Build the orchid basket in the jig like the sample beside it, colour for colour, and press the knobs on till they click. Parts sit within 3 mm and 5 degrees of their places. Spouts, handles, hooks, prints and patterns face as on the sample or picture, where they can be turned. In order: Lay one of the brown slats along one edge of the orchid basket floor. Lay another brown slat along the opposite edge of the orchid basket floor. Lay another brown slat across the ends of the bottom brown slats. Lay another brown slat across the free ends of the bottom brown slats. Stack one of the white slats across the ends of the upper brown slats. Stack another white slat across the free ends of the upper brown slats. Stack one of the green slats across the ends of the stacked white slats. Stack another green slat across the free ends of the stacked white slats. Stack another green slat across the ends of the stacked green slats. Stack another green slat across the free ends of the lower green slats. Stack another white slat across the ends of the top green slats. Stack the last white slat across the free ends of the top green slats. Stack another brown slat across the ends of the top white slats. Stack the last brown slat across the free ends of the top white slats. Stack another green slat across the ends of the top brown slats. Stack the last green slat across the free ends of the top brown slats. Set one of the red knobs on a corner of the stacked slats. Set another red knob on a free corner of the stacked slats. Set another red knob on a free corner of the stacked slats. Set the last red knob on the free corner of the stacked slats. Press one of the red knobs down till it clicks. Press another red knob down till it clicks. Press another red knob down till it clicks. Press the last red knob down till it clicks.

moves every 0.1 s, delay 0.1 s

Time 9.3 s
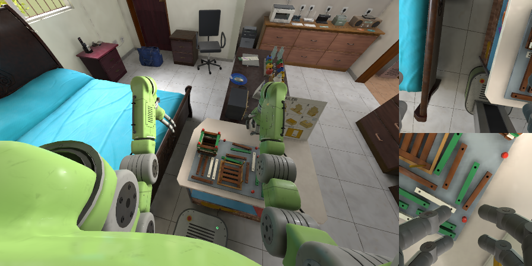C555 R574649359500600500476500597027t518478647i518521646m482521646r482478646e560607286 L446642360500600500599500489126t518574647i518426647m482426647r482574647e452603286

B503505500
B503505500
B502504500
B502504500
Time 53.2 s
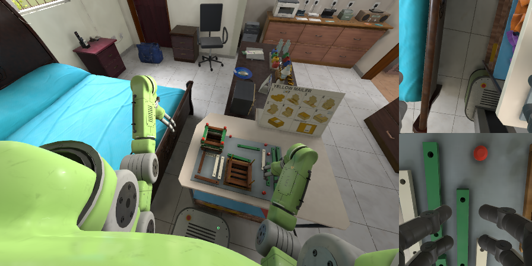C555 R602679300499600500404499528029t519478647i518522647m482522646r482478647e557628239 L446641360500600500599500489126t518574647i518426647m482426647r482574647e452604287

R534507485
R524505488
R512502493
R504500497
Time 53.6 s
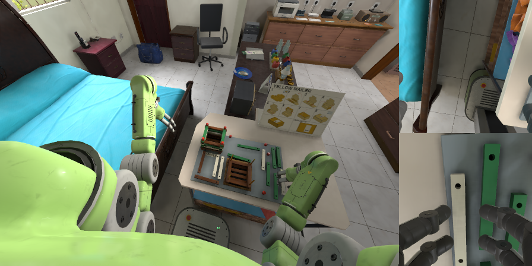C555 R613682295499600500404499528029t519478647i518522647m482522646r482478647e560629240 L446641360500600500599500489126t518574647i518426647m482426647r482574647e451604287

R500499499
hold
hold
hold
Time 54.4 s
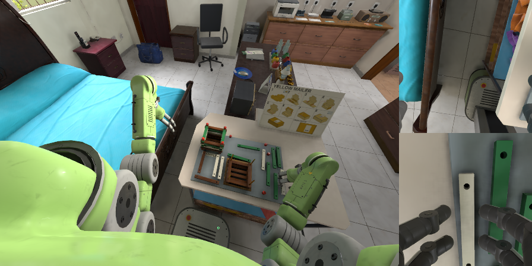C555 R614685296500600500404500529029t519478647i518522647m482522646r482478647e561630241 L446641360500600500599500489126t518574647i518426647m482426647r482574647e452604287

R500509499
R499507499
R499504499
hold
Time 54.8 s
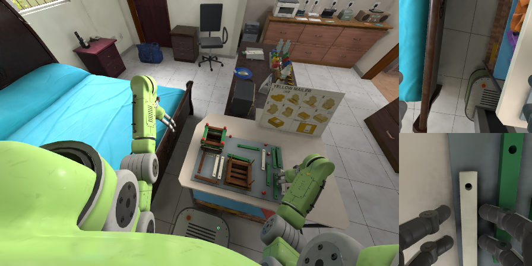C555 R614688297500600500404500529028t519478647i518522647m482521646r482478647e561631241 L446641360500600500599500489126t518574647i518426647m482426647r482574647e452604287

Rm500501501
hold
Ri500501500
Rt500504500i500497500m500497500r500503500
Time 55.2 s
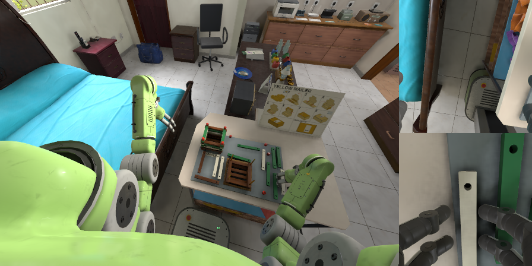C555 R614688297500600500404500529028t519478647i518521647m482522647r482478647e561631241 L446641360500600500599500489126t518574647i518426647m482426647r482574647e452604287

Rt500506500i500495500m500495500r500505500
R500501500t500506500r500505500
R501501500t500506500i500495500m500495500r500505500
Ri500495500m500494500r500504500
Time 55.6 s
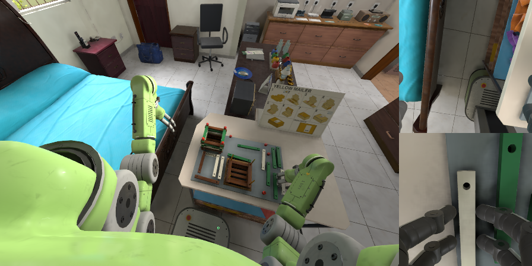C555 R614688297500600500404500529017t519485647i518518647m482519647r482484647e562631241 L446642360500600500599500489126t518574647i518426647m482426647r482574647e452604287

Ri500495500r500503500
Rt500506497i500490497m500490497r500508497
R501500499t500512495i500483493m500483493r500515494
R501498499m500486494r500514494
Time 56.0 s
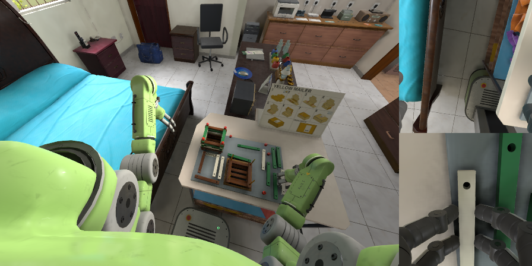C555 R614688297500600500404500529012t519488646i518516647m482515647r482487646e562631241 L446642360500600500599500489126t518574647i518426647m482426647r482574647e452604287

R500488499500497500500t500508496i500487494m500489495r500512495
R498477500500493500500t500507497i500488495m500491496r500510496
R494471502500488500500i500489496r500509496
R490469505500484500500t500509497i500488496m500489496r500511496
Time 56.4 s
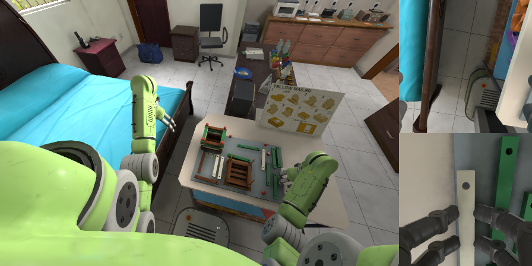C555 R613680297500600500402500519012t519487646i518515646m482515646r482487646e561628241 L446641360500600500599500489126t518574647i518426647m482426647r482574647e451604287

R486470508500482500500t500510496i500486495m500488495r500513495e498484503
R483473511500481500500i500485494m500487495
R480478513500481500500i500486494m500488495r500512495
R476481514500481501500t500509497i500487495m500489496
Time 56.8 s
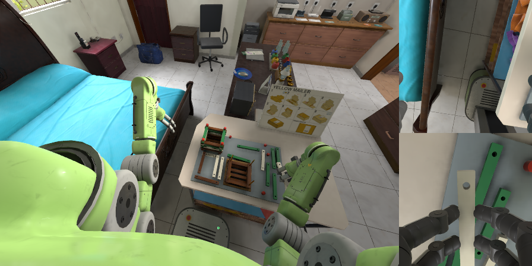C555 R605669303500600500401501487012t519488646i518516646m482515646r482487646e560623242 L446643360500600500599500489126t518574647i518426647m482426647r482574647e452605287

R474482514500481501500
R473484512500481500500
R472485509500482500500t500508496i500488495m500490496r500510496
R471485505500482500500t500507497i500489496m500491497r500509497
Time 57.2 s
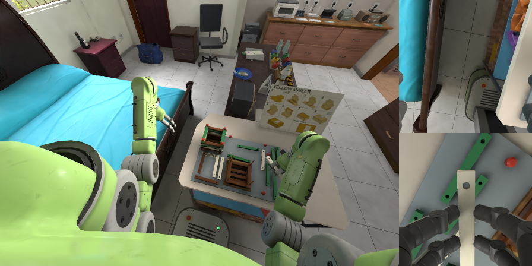C555 R593662308501600500409501460012t519488646i518516646m482516646r482487646e557619243 L446643360500600500599500489126t518574647i518426647m482426647r482574647e452605287

R470485501500481501500t500506497i500490496m500492497r500508497
R469485499500481501500t500507497i500489496m500491497r500509496
R469486496500481501500r500510496e492497492
R469487494500481501500t500509496i500487495m500489496r500511495e492500491
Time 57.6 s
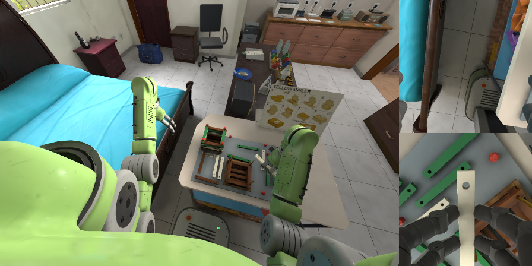C555 R581656308500600500422500438012t519487646i518516646m482516646r482487646e554616240 L446643360500600500599500489126t518574647i518426647m482426647r482574647e452604287

R469488492500482500500e493499489
R470488490500482500500r500512495e493498489
R469491489500481501500t500509496i500485494m500487495e494499489
R469495489500481501500t500510496r500513495e495498488
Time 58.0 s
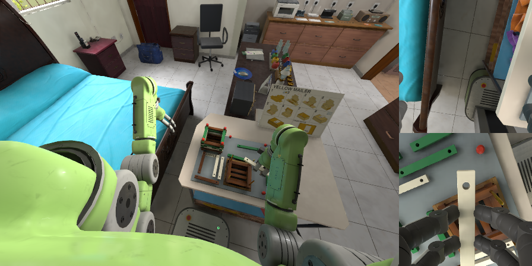C555 R567652305500600501443501418012t519488646i518516646m482516646r482487646e550616234 L446643360500600500599500489126t518574647i518426647m482426647r482574647e452604287

R470503489499481501500e496501487
R474512490499482500500e497506488
R482518494500484500500e498509490
R491520497500487501500
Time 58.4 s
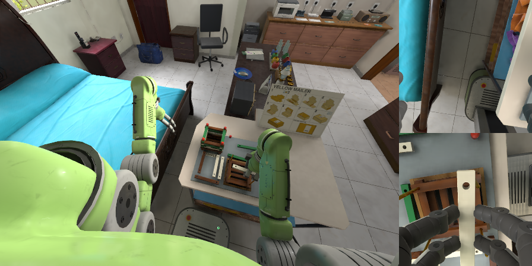C555 R556656302501600500469500405012t519488646i518516646m482516646r482487646e549617229 L446641360500600500599500489126t518574647i518426647m482426647r482574647e452604287

R497514498500492501500
hold
hold
hold
R498500494
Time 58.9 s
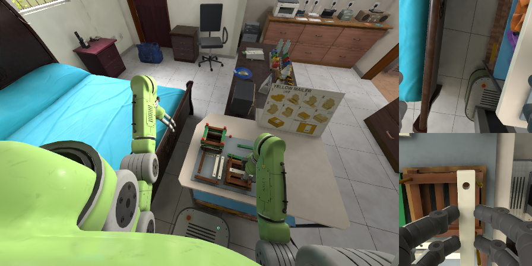C555 R555658301500600500474500404012t519488646i518516646m482516646r482487646e549619228 L446641360500600500599500489126t518574647i518426647m482426647r482574647e452604287

R496500490
R496503489
R497505492
R498507495
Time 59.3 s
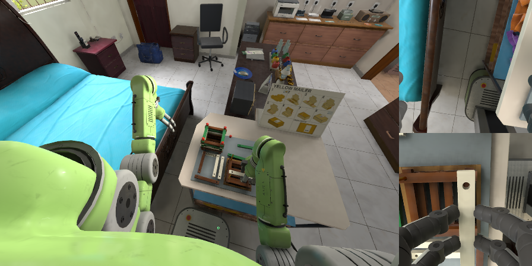C555 R554659298500600500473500404012t519488646i518516646m482516646r482487646e549620224 L446641360500600500599500489126t518574647i518426647m482426647r482574647e452604287

R499510498
R500516499
R500524499500499500500
R500532499
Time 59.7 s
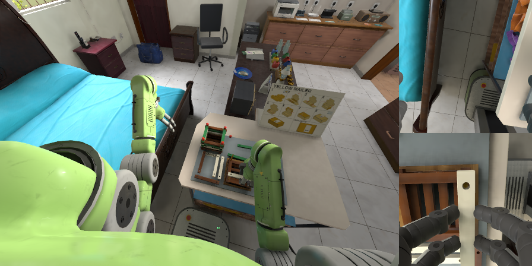C555 R554665297500600500474500404012t519488646i518516646m482516646r482487646e548624223 L446642360500600500599500489126t518574647i518426647m482426647r482574647e452604287

R500536499
R500529499
R500519499
R500509499
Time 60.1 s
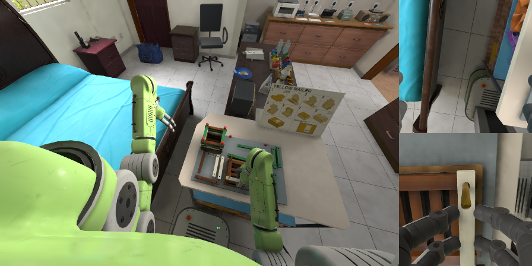C555 R553679297500600500474500403012t519488646i518516646m482516646r482487646e548630222 L446641360500600500599500489126t518574647i518426647m482426647r482574647e452604287

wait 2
R500501499t500507497i500489496m500491497r500509497
Rt500502499i500496499m500497499r500503499
Rt500499500i500501500m500501500r500499500
Rt500499500i500501500m500501500r500499500
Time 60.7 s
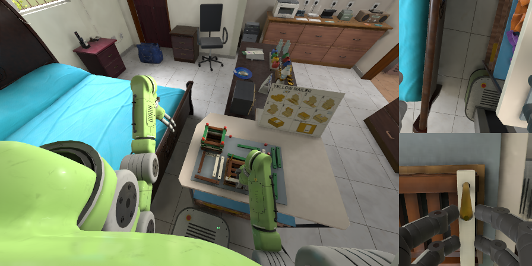C555 R554680298500600500474500403015t519486646i518518646m482517646r482486646e548630222 L446641360500600500599500489126t518574647i518426647m482426647r482574647e452604287

R500500499t500498500i500502500m500502500r500498500
R500499499t500498500i500502500m500502500r500498500
R500496499t500493500i500505500m500506500r500494500
R500491499m500504500r500494500
R501481499i500502500m500502500
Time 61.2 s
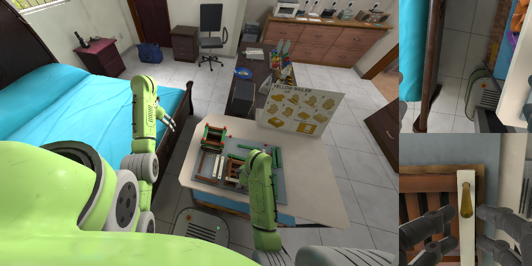C555 R553679297500600500474500403025t519480646i518521647m482522646r482481646e548630222 L446641360500600500599500489126t518574647i518426647m482426647r482574647e452604287

R500471499t500498500
R496461503r500498500
R491455509
R481461519
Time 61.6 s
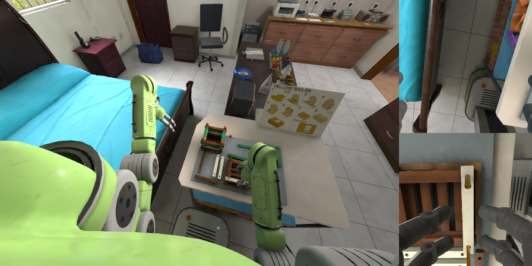C555 R552663300500600500474500403027t519478646i518522647m482522646r482478646e549622226 L446641360500600500599500489126t518574647i518426647m482426647r482574647e452604287

R471471529
R465485535
R465499536e492495537
R469517531
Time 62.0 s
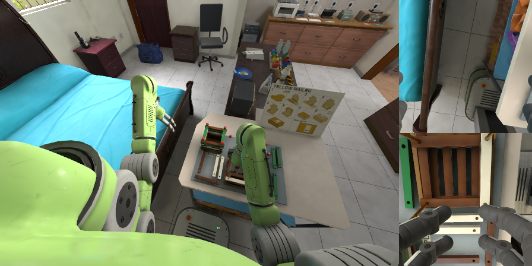C555 R538656314501600499474499403028t519478646i518522647m482522646r482478646e547617242 L446642360500600500599500489126t518574647i518426647m482426647r482574647e452604287

R477533523501501501500
R487544512
R496548504e500524498 Le500499501
R500542500
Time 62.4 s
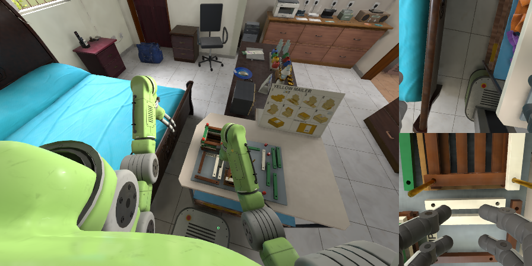C555 R531673321500600499474499403028t519478646i518522647m482522646r482478646e545626247 L446642360500600500599500489126t518574647i518426647m482426647r482574647e452603287

R501531498
R501517498
hold
hold
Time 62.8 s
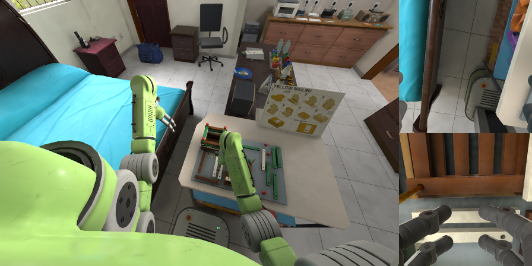C555 R531681321500600500474500404028t519478646i518522647m482522646r482478646e545629246 L446641360500600500599500489126t518574647i518426647m482426647r482574647e452603287

hold
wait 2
R500506499
R500511499
R501512499
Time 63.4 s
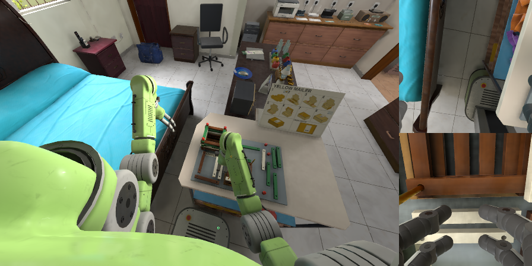C555 R531684321500600500474500404028t519478646i518522647m482522646r482478646e545630246 L446641360500600500599500489126t518574647i518426647m482426647r482574647e452603287

R500510499
R497506499
R494501501
R492500501
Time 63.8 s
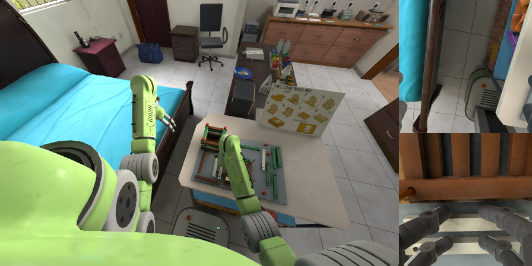C555 R530686321500600500474500404028t519478646i518522647m482522646r482478646e545631246 L446641360500600500599500489126t518574647i518426647m482426647r482574647e452603287

R490499502r500500501
R490499502
R491499502
R494495501
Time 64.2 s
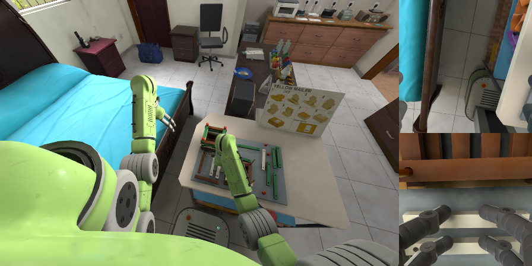C555 R526686323500600500474500404027t519478646i518522647m482522646r482478647e544631248 L446641360500600500599500489126t518574647i518426647m482426647r482574647e452603287

R498492498500501500500
R500492490500508500500
R500494484500517500500
R501497488500529500500
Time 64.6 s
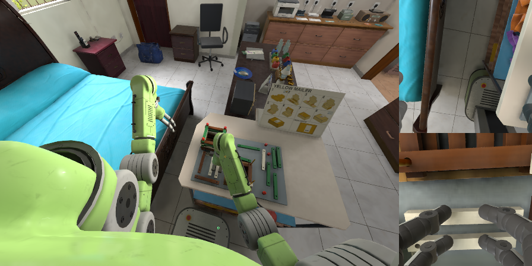C555 R525683319500600500462500408028t519478646i518522647m482522646r482478647e544631245 L446641360500600500599500489126t518574647i518426647m482426647r482574647e452603287

R501499495500538500500
R500500498500541500500
R500499500500542500500
R500499500500542501500
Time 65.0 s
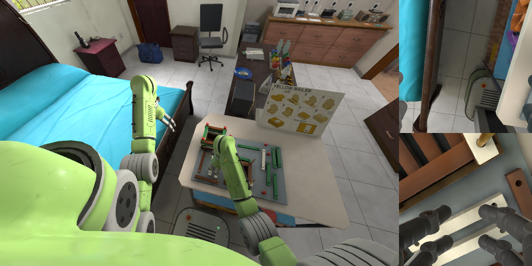C555 R525683318500600500421500439028t519478646i518522647m482522646r482478647e544633245 L446641360500600500599500489126t518574647i518426647m482426647r482574647e452603287

R501500499500542500500
R501500499500542500500
R500500498500540500500
R500499499500532500500
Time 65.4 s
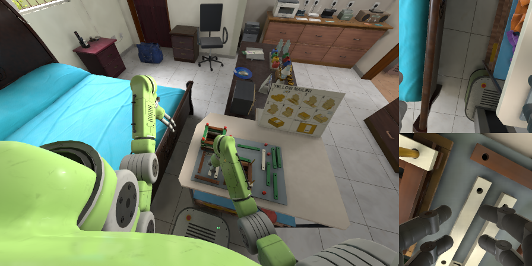C555 R525683318500600500400500498028t519478646i518522647m482522646r482478647e544636245 L446641360500600500599500489126t518574647i518426647m482426647r482574647e452603287

R500499499500523500500
R501500499500512500500
hold
hold
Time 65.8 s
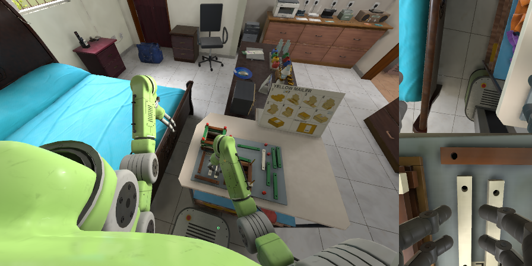C555 R525683318500600500404500527028t519478646i518522647m482522646r482478647e544636245 L446641360500600500599500489126t518574647i518426647m482426647r482574647e452603287

hold
R502502502500501500500
R504506505
R504508504500501500500
R501507500
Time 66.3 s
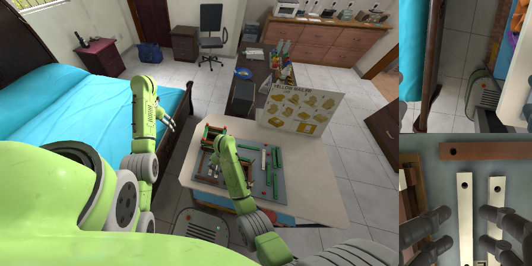C555 R526686320500600500404500528028t519478646i518522647m482522646r482478647e544637246 L446641360500600500599500489126t518574647i518426647m482426647r482574647e452603287

R496504500
R493500500
R498500499
R504501498
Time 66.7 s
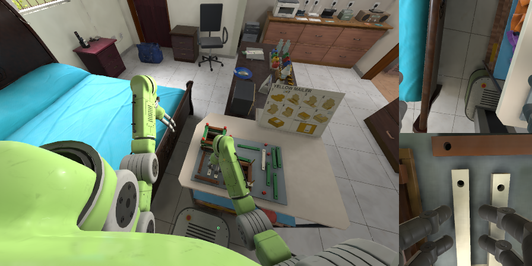C555 R524687320500600500404500528027t519478646i518522646m482522646r482478647e544637247 L446641360500600500599500489126t518574647i518426647m482426647r482574647e452603287

R505503498
R503505499
R501504499
hold
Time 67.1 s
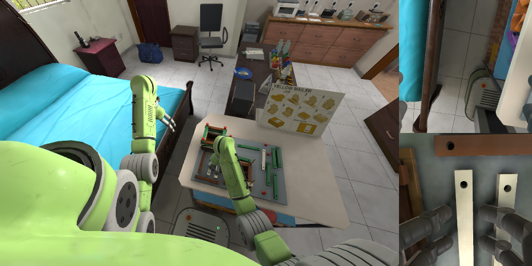C555 R526688320500600500404500528027t519478646i518521646m482521646r482478647e544638246 L446641360500600500599500489126t518574647i518426647m482426647r482574647e452603287

Ri500501500
hold
Rt500502500i500498500m500498500r500503500
R500500499t500504500i500495500m500496500r500505500
Rt500504500
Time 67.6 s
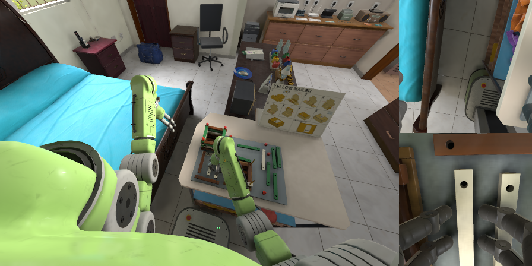C555 R526688320501600500404501528022t519481646i518519646m482519646r482478647e544638246 L446641360500600500599500489126t518574647i518426647m482426647r482574647e452603287

R500500500t500504500i500495500m500496500r500506499
Rt500504500i500495500m500496500r500507499
Rt500504500m500496500
Rt500502499i500496499m500497499r500504499
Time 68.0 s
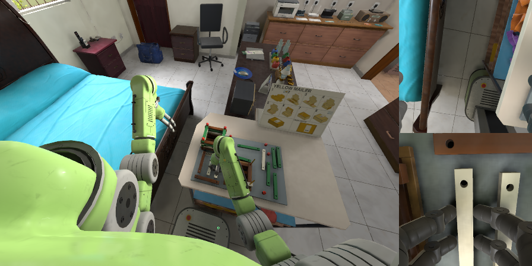C555 R526688320500600500404500528014t519485647i518515647m482515646r482484647e544637246 L446641360500600500599500489126t518574647i518426647m482426647r482574647e452603287

R501499499t500509496i500486494m500487495r500513495
R501497499t500515493i500478489m500479490r500522490
R500486499t500516493i500476488m500477489r500523489
R500474499t500516493
